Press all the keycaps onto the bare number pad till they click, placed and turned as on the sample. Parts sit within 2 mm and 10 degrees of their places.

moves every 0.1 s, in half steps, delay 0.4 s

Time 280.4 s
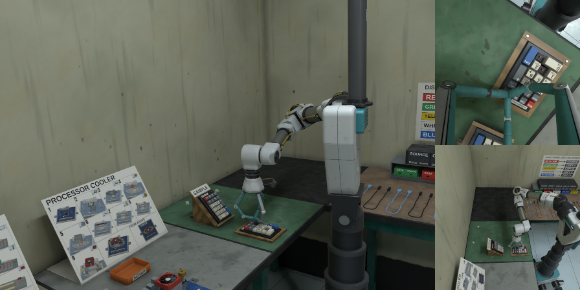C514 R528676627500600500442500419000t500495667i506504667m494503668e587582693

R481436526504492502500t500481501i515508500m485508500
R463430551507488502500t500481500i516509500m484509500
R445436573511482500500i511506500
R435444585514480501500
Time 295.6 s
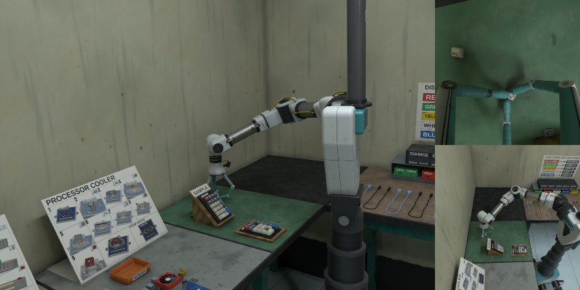C514 R491680703500600500523500403009t500496666i513506668m487506668e576573690

R557486414500470500500
R558486410500470500500
R560488409499468499500
R559488407499470499500
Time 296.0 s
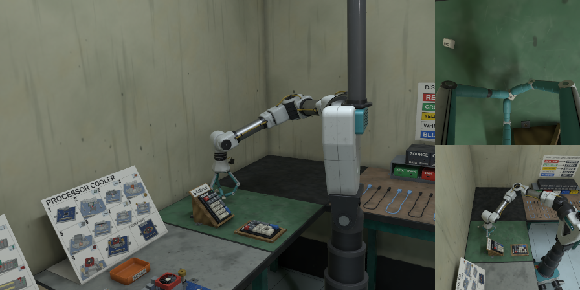C514 R498675693500600500535500406009t500496666i513506668m487506668e583570693

R557490406499472499500
R554492403500474500500e520498504
R550492401500476500500
R546494400499480499500
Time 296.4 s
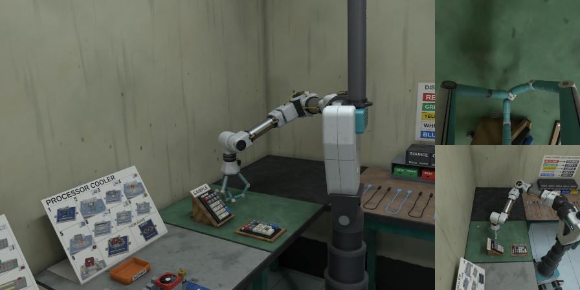C514 R509673675500600500554501416009t500496666i513506668m487506668e593568696

R540494400499482499500
R538496399499486499500
R536498401500486500500
R535498402500488500500
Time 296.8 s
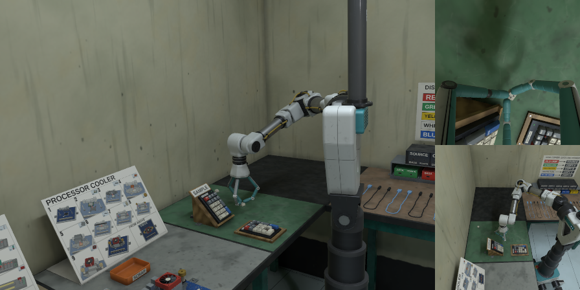C514 R517672661499600501565501424009t500496666i513506668m487506668e596568697

R532498405500488500500
R532498408499488499500e464508490
R530498409499488499500
R530496412500490500500
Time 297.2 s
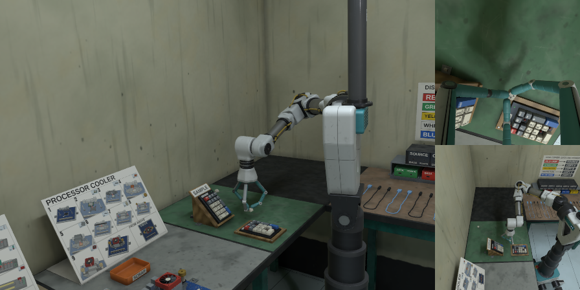C514 R524672643499600500572501430009t500496666i513506668m487506668e593570696

R529498416500490500500
R522498436
R514500457
R510500472499496499500
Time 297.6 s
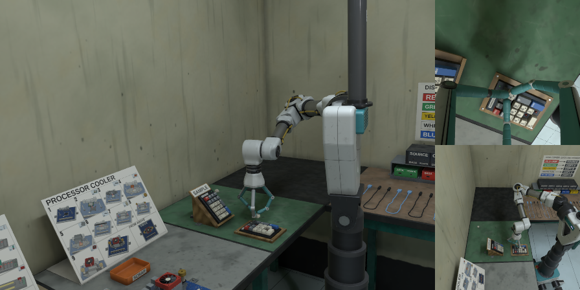C514 R530672627500600500577500436009t500496666i513506668m487506668e586572694

R508500476
R507500472499496501500e502526496
R507500469499496501500e526584490
R509502475e550626483
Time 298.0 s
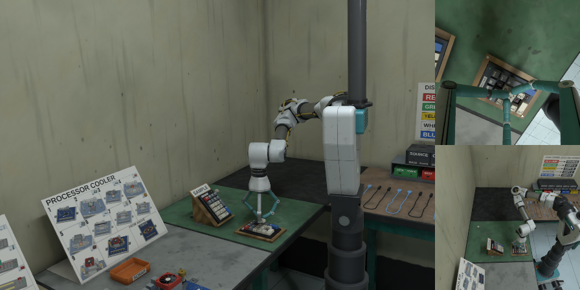C514 R533672617500600500579500439009t500496666i513506668m487506668e579575691

R512512481e546610482
R509518483503500500500e523566487
R505514485e506528492
hold
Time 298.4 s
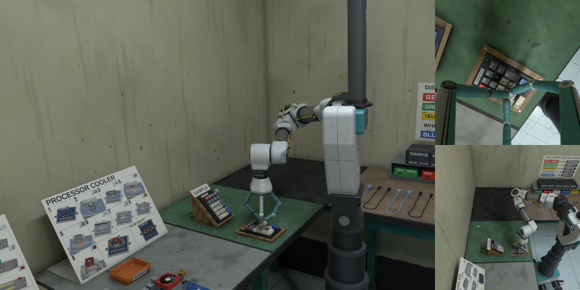C514 R534672612500600499581500441009t500496666i513506668m487506668e578581690

R502502496500498500500
hold
hold
hold
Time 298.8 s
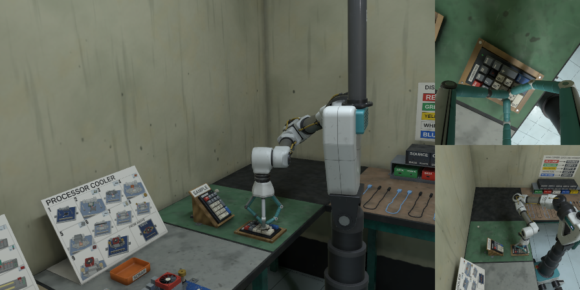C514 R535675609500600500581500441009t500496666i513506668m487506668e583596687

R502500496500498500500
R502504496500496500500
R502506496
R502508496
R502508496500498500500
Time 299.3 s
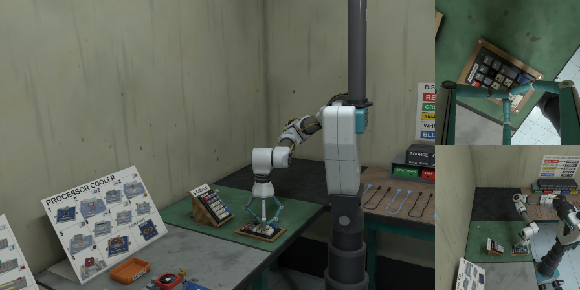C514 R536675609500600500581500442009t500496666i513506668m487506668e583596687

R500506497
hold
R500500497
hold
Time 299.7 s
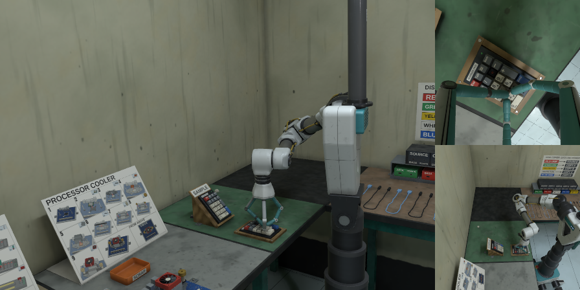C514 R536677609500600500582500443009t500496666i513506668m487506668e583597686

hold
hold
hold
hold
R502500496
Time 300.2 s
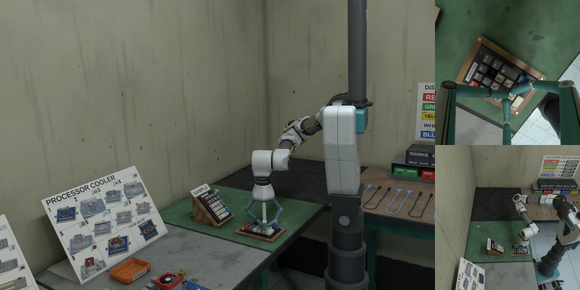C514 R536678609500600500583500444009t500496666i513506668m487506668e583597686

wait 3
R501500499t500496501i497500499m502501499
Rt500490501i500502499m499502499
Rt500487501i502503500m497504500
Rt500489501
Rt500491501
Rt500494501
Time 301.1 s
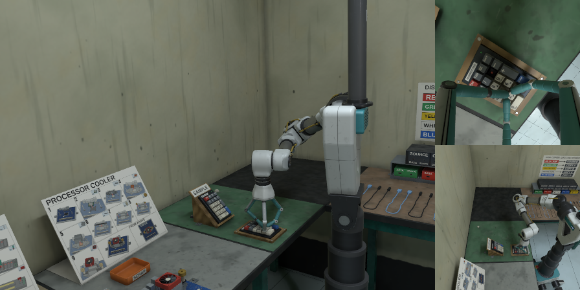C514 R536678609500600500583500444009t500496666i513506668m487505668e583597686

R500496497t500495502
R500494497
R503492494t500501500
R507492493t500503499
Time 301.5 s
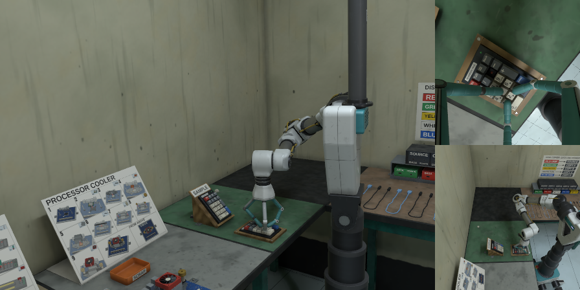C514 R536678609500600500583500444022t500483666i515509667m485509668e583597686

R507492493
Rt500502500
hold
hold
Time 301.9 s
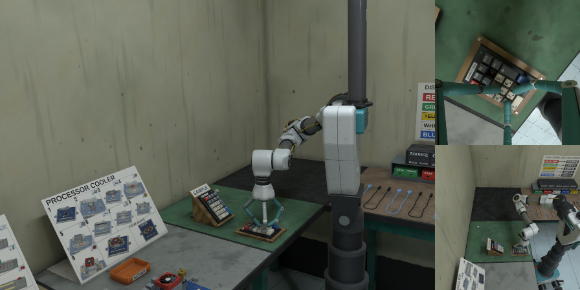C514 R536677609500600500583500444025t500479668i515509668m484509668e583597686

hold
R502498490t500505500i496498500m504497500e529552487
R506498492e555594471
R509500495t500505500i496497500m504497500e556588472
R507500502t500505500i496497500m505498500
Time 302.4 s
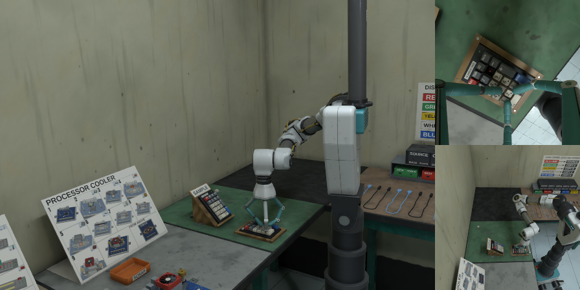C514 R537676608500600500583500444023t500482668i515509668m484509668e583597686

R503502500t500505500i496497500m505498500
R499504499501500501500t500505500i495498500m505498500
R500508497t500505500i495498500m504497500
R500510497t500505500i495498500m504497500
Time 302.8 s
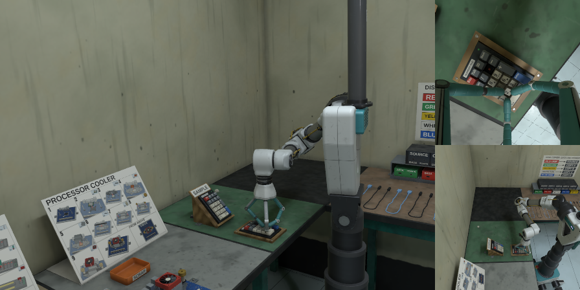C514 R537676607501600499583499444014t500487668i511507668m488506668e589609682

R503512497t500501499i499499499m501499499
R503516497t500503498i496497497m504497497
R503516497t500505497i493496496m507496496
Rt500506498i492495496m508495496
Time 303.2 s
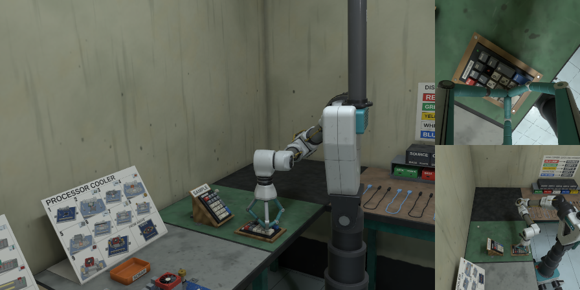C514 R537677608500600500583500444001t500494667i506504668m494504668e590610682

R503506497
R503500497
R503492497
R503488497e504500502
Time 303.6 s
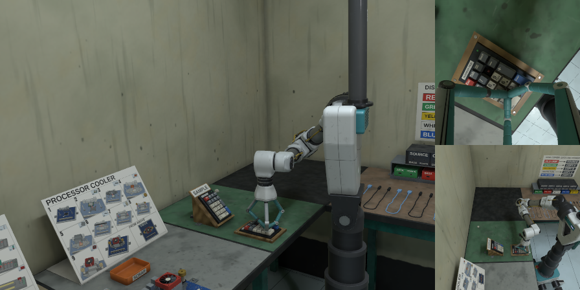C514 R537678608499600500583500444000t500495665i506503666m495503666e591611682

Re506502500
R500492497
hold
hold
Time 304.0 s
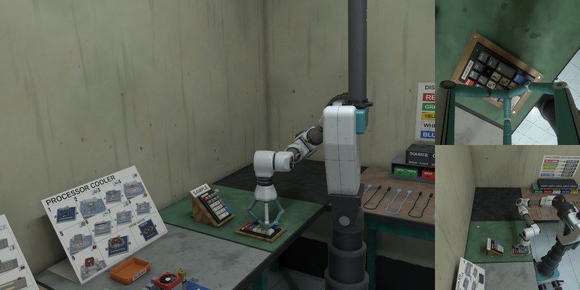C514 R537678608500600500583500444000t500496666i505503667m495502667e591611682

hold
R491484511
R479468528t500504498i494497497m506497497
R460456554499502499500t500501500i497498499m503499499
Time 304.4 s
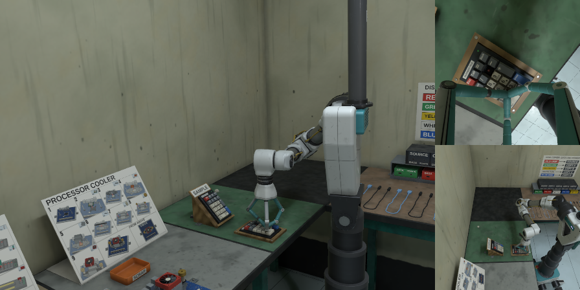C514 R537677608500600500583500444000t500496666i505503667m495502667e591611681

R446454572499502496500i497499499
R435452588t500501499
R429450594499500496500
R427448598i497498498m503499498
R427448598499502496500
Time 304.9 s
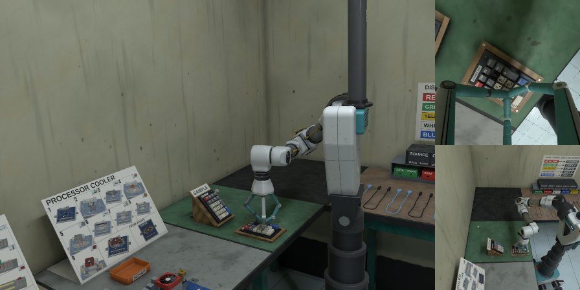C514 R534672612500600500583500444000t500495667i505503667m495503667e590607684

R427450598
R429450596500502497500
R429450596500502497500t500503499m503498498
R427448598500502497500
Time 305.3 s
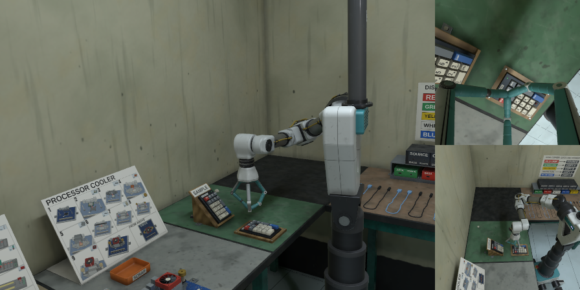C514 R522664629503600499582497443000t500495667i505503668m495503668e590598688

R427450598500502497500
R426450596499502499500t500502499
R424456595500502497500
R417462590500502497500m503499498
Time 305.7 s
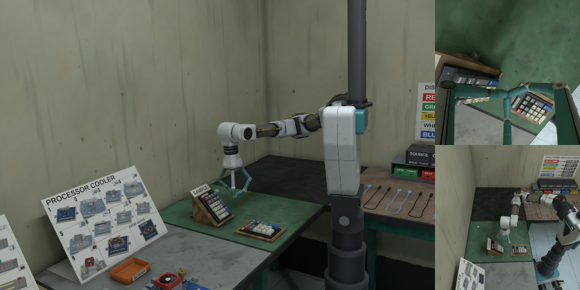C514 R509656647505600498582495442000t500495667i505503667m494503667e587591690

R405486574500506497500
R395510554500508497500
R391540527502510496500
R392560505503512497500
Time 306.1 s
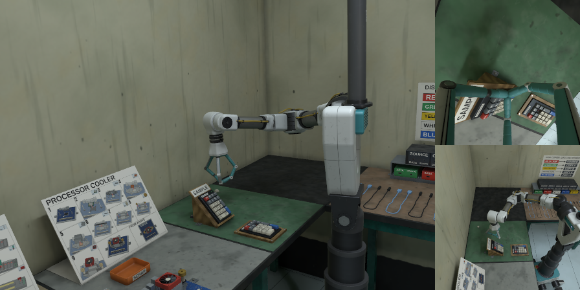C514 R494646667507600496581492441000t500495667i505503667m494503667e576585688

R397576484503512497500
R405582471504512499500
R422584452504512499500
R443584433503510500500
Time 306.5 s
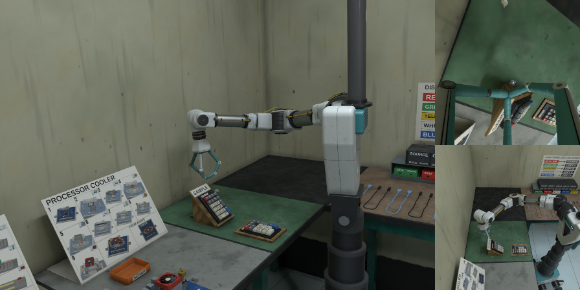C514 R476649676511599494577488438000t500495667i505503667m494503667e558584678

R465576424503508500500
R480564426503506500500e476526454
R488548440
R493534454501504501500
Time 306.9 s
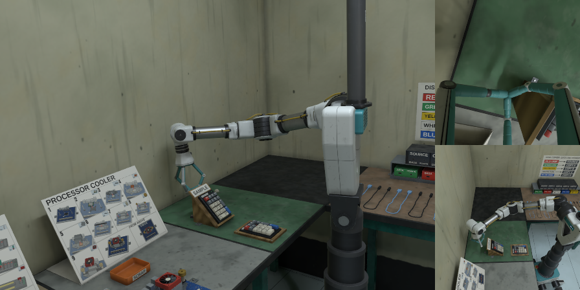C514 R461662672513599493573486433000t500495667i505503667m494503667e544587665

R497518473
R499506484
hold
hold
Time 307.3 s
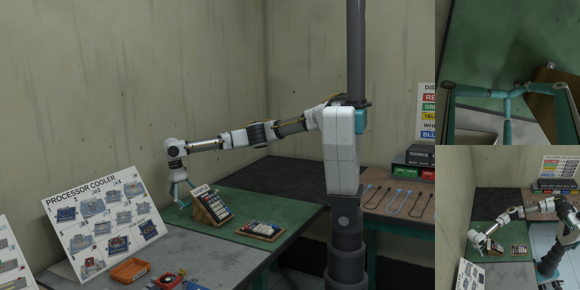C514 R456674660513599494570487430000t500495667i505503667m494503667e538591656

hold
hold
hold
R503496497
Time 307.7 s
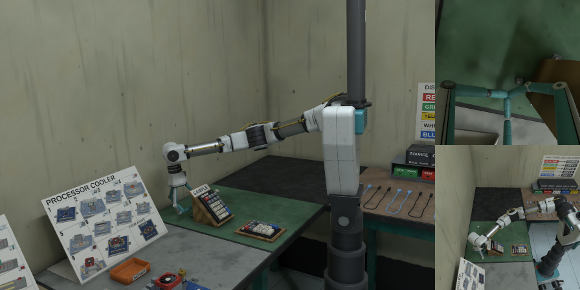C514 R455677657512599494569487429000t500495667i505503667m494503667e538593654

hold
hold
R503496497
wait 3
R514500501490492498500
R525504504479484498500
R537506507469476499500
R539508507467474500500
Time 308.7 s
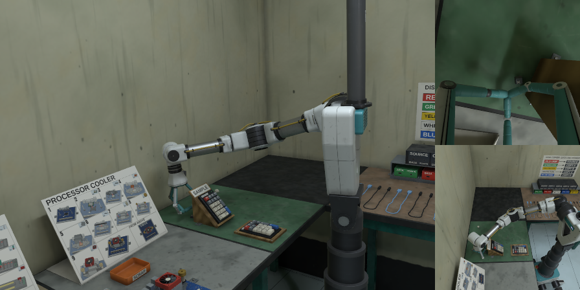C514 R455677657512599494569487429000t500495667i505503667m494503667e538593654

R535510506470478500500
R527510502477484499500
R517506501
R509500497494496500500
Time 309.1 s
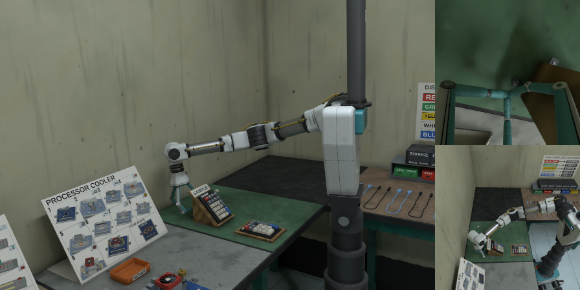C514 R458678657514598485574479436000t500495667i505503667m494503667e539593656

hold
hold
hold
R503504497
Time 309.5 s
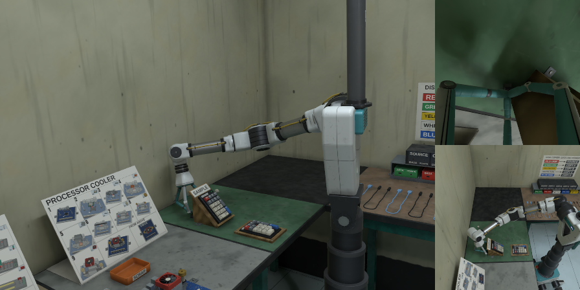C514 R463680657517595472581471449000t500495667i505503667m494503667e541594657

R503508497
R503512497
R501510499
R506506503
R511502509t500503499i496497498m505497498
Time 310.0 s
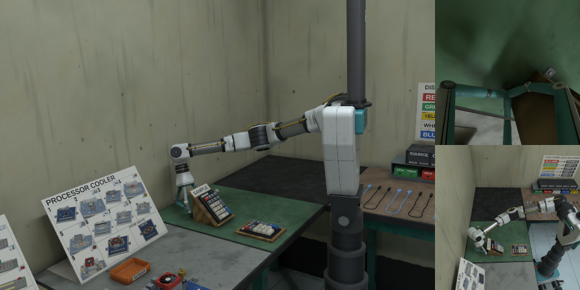C514 R464680657517594471581470449000t500495667i505503667m494503667e541594657

R519502518t500504498i493495496m507496496
R522502523t500505497i492495495m508495495
R526502528
R529500531
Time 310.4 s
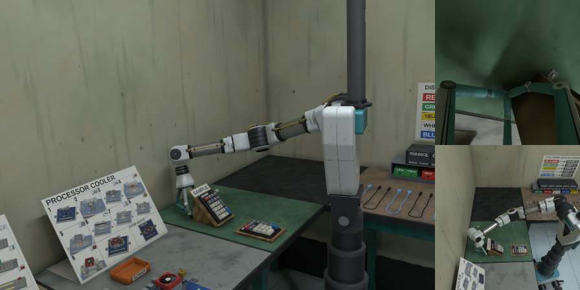C514 R464682657517594471581470449000t500496666i505504667m494503667e540595656

R530500532
R530500535
R530500535
R531500537
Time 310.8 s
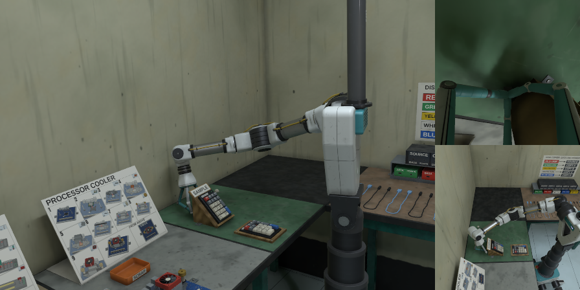C514 R466682661517594472581471449000t500496665i504504667m495503667e542595659

R531500537
R530500535
R530500535
R530500535e514492517
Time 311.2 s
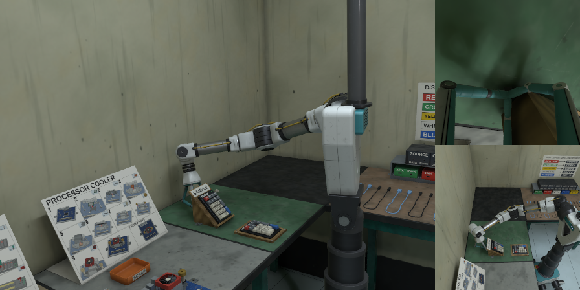C514 R471682667517594471581470449000t500497665i504504667m495503667e547596663

R531500537
R531500537
R530500535
R530500535
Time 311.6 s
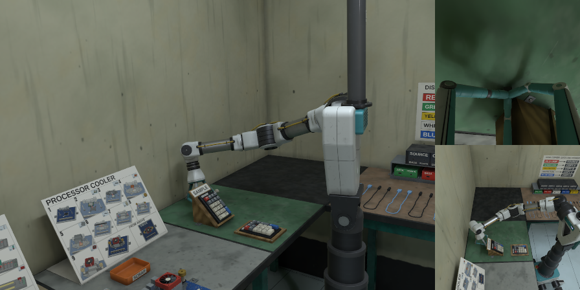C514 R475682674517594471581471449000t500496665i504504667m495503667e550596667

R530500535
R530500535
R528500534
R527500532
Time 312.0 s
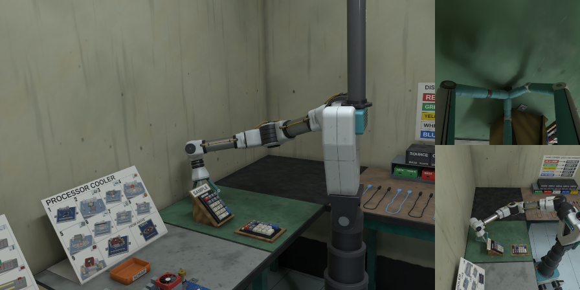C514 R480682681517594472581470449000t500497665i504504667m495503667e554595671

R520496522
R514492509
R507484499
R504478496t500505498
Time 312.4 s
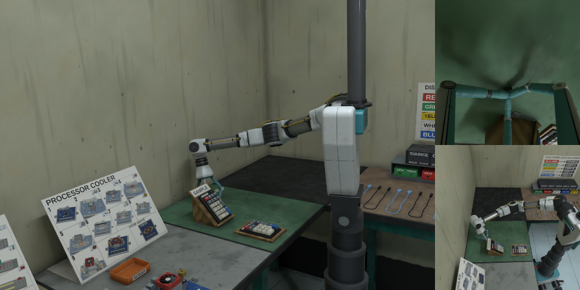C514 R484682687516594471581471449000t500497665i504504667m495503667e557595673

R503480497
hold
hold
hold
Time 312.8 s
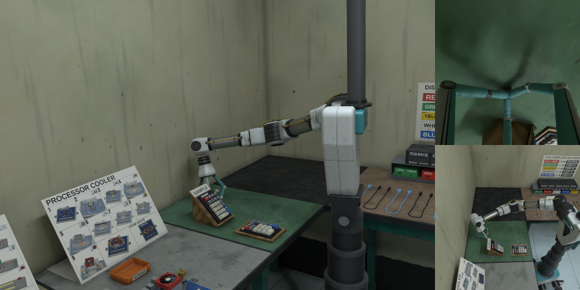C514 R487681690517594471581470449000t500496665i504504667m495503667e559594675

R501492499504510499500t500504498
R501488499511522498500t500498500i499498498m502499498
R503488500517540495500t500486501i511505500m490506500
R504492502523552495500t500480501i518510501m483510500
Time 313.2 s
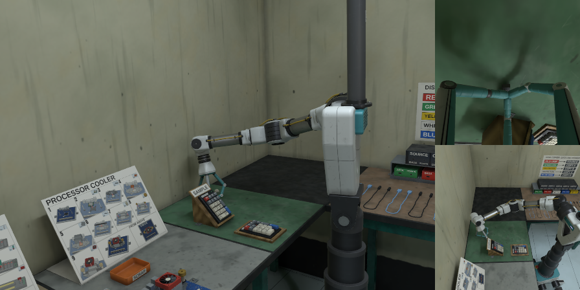C514 R487679690517594471581470449000t500496666i504504667m495503667e559594676

R506496503523562495500t500481501i517510501m483510501
R504498504524568497500t500490501e537504520
R503500503524570499500
R503500503524572499500
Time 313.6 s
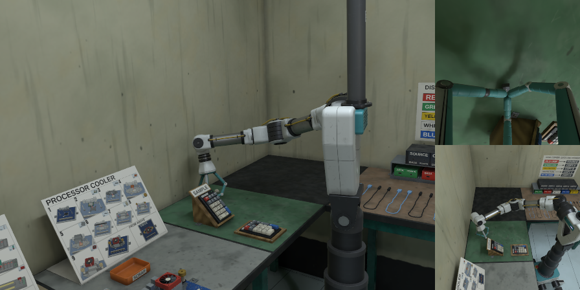C514 R487678691514596476571473435010t500488666i509505666m491506667e562594678

R504502502523570501500
R503502503520568504500
R504504502518560505500
R503502503514552506500
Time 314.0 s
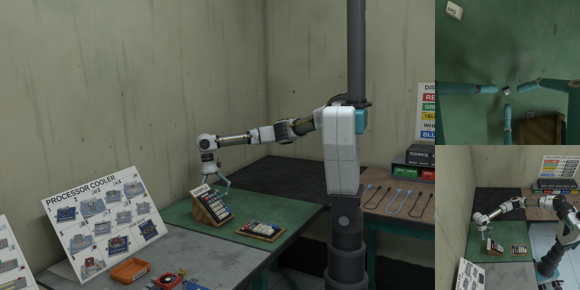C514 R487679693508599486538484409041t500473668i523514667m477514668e570595681

R503504500510538505500
R501506501507528504500
R501504499504516502500
hold
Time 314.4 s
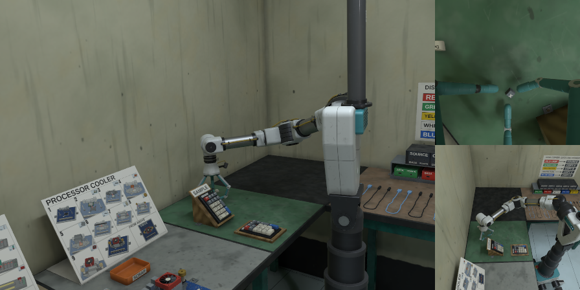C514 R487679694503600496499496400041t500473668i523514667m477514668e575597683

hold
hold
R502504496500502500500t500503500i498499500m502498500
R500508494t500505500i496497500m504497500
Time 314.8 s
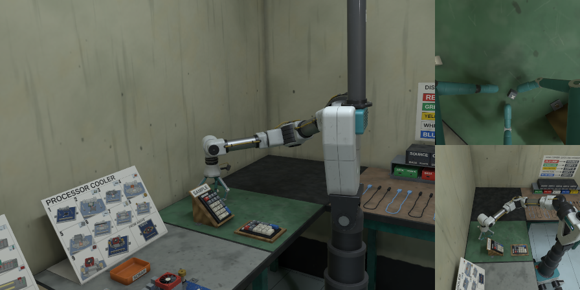C514 R487681695500600500483500401041t500473668i523514667m477514668e578599684

R500510494t500505500
R500506497t500505500i496498500m504498500
Rt500505500i496498500m504498500
Rt500505500i496498500m504498500
Rt500505500i496498500m504498500
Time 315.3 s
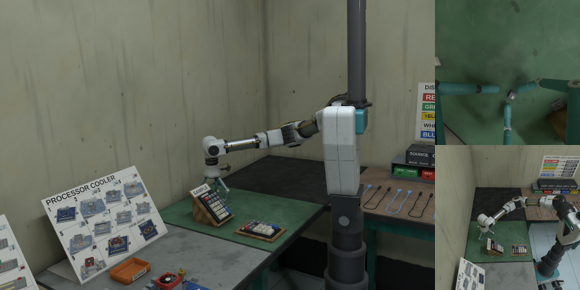C514 R487682695500600500482500402036t500476668i521513667m479512667e578599683

Rt500505500i496498500m504498500
Rt500505500i496498500m504498500
Rt500505500i496498500m504498500
Rt500505500i500500501m501500500
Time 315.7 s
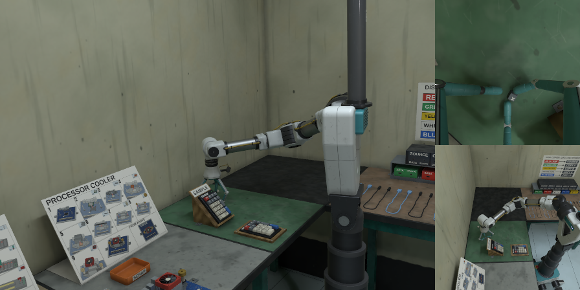C514 R487683695500600500482500402024t500483668i516510667m484509667e577600683

Rt500505500m500501500
Rt500505500i500501500
Rt500505500
Rt500500499i497498498m503498498
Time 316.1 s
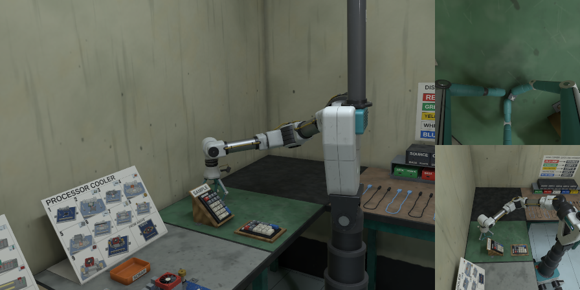C514 R487683695500600500482500402015t500489667i513507668m487507668e577600683

hold
R502494496t500500499i496498499m504498499
R502484496t500501500
R506474495501502501500i496499499m504499499
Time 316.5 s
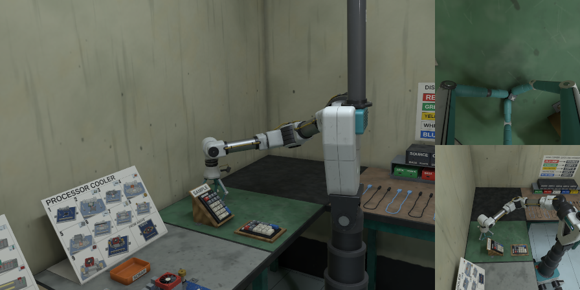C514 R487683695500600500482500402011t500496667i513508668m487508668e577600683

R516466485501508501500
R529464470500516500500
R544470453500524500500
R556478443500528500500e553496519
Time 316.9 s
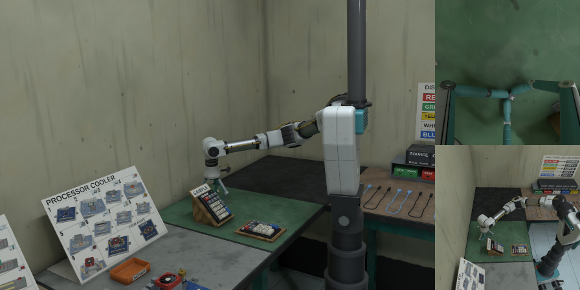C514 R487682694500600500482500402010t500496666i513506668m487506668e578600683

R566488433500532500500
R571490429499534499500
R572494425499534499500
R569494422499532499500
